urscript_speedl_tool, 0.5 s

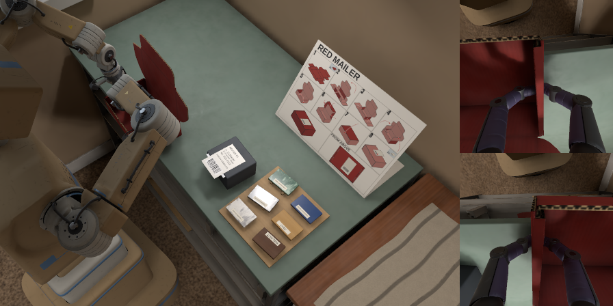R -241 1205 800, 13 99 8, -56 0 83, 3, tips 0 -10 146, 0 10 146. L -366 1185 989, 13 99 10, -57 -1 82, 3, tips 0 14 140, 0 -5 137. Base. Camera 1985, 0 84 53, 100 0 0

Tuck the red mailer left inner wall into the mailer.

speedl(in_tool([0.000, -0.001, 0.000, 0.00, 0.00, 0.00]), a=5) # right
rq_move(255) # right
set_thumb([0.000, 0.000, 0.000]) # right
set_index([0.000, 0.000, 0.000]) # right
speedl(in_tool([0.004, 0.012, 0.023, 0.00, 0.00, -0.01]), a=5) # left
rq_move(255) # left
set_thumb([0.000, -0.006, -0.001]) # left
set_index([0.000, 0.005, -0.001]) # left
set_base([0.000, 0.000, 0.000])
